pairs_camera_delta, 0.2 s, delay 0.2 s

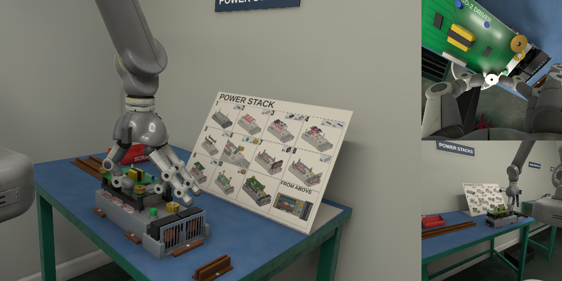R -155 109 737, -6 97 24, 96 12 -26, 27, tips 0 -26 157, 30 121 161, 0 24 160, -30 122 159. Base. Camera 391, 6 -97 -24

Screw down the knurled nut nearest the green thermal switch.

position x=+0 y=+0 z=+0 rotation rx=+1.5 ry=-25.4 rz=-6.2 grip=-8 thumb thumb_x=+0 thumb_y=+3 thumb_z=+0 index index_x=+0 index_y=+3 index_z=-3 middle middle_x=+0 middle_y=-6 middle_z=-2 ring ring_x=+0 ring_y=+1 ring_z=-1 | base forward=+0 left=+0 turn_left=+0.0
